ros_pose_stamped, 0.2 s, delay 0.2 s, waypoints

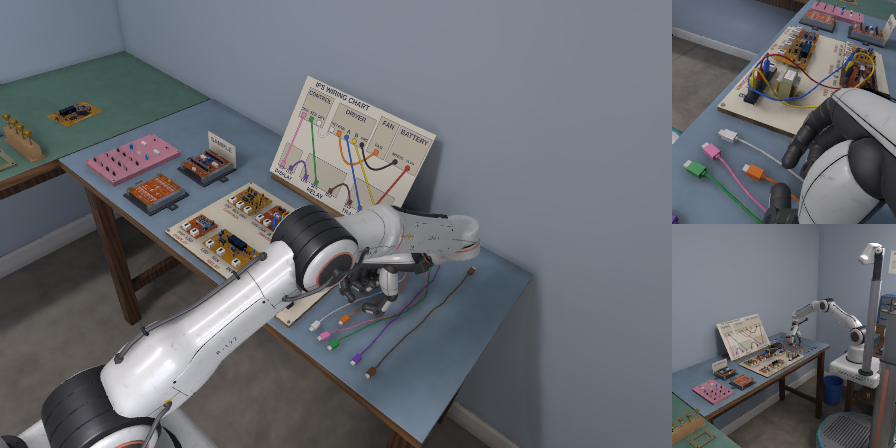R 620 -32 847, -39 -2 -92, -3 100 -1, 8, tips 25 45 154, 25 88 156, 9 61 105, -14 57 94, -30 55 85. Base. Camera -9 -363 1719, 62 42 -66, 63 -77 11
pose: {position: {x: 0.6196, y: -0.0321, z: 0.8467}, orientation: {x: 0.012, y: -0.980, z: 0.007, w: 0.200}}
gripper: {position: 0.0083}
thumb: {thumb_x: 0.0245, thumb_y: 0.0451, thumb_z: 0.1545}
index: {index_x: 0.0250, index_y: 0.0880, index_z: 0.1564}
middle: {middle_x: 0.0088, middle_y: 0.0614, middle_z: 0.1053}
ring: {ring_x: -0.0143, ring_y: 0.0571, ring_z: 0.0939}
little: {little_x: -0.0302, little_y: 0.0554, little_z: 0.0848}
base: {forward: 0.0000, left: 0.0000, turn_left: 0.000}

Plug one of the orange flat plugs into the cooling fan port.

pose: {position: {x: 0.5971, y: -0.0428, z: 0.8542}, orientation: {x: 0.033, y: -0.974, z: 0.011, w: 0.223}}
gripper: {position: 0.0082}
thumb: {thumb_x: 0.0241, thumb_y: 0.0457, thumb_z: 0.1546}
index: {index_x: 0.0250, index_y: 0.0875, index_z: 0.1566}
middle: {middle_x: 0.0087, middle_y: 0.0616, middle_z: 0.1056}
ring: {ring_x: -0.0144, ring_y: 0.0570, ring_z: 0.0933}
little: {little_x: -0.0298, little_y: 0.0554, little_z: 0.0842}
base: {forward: 0.0000, left: 0.0003, turn_left: 0.000}
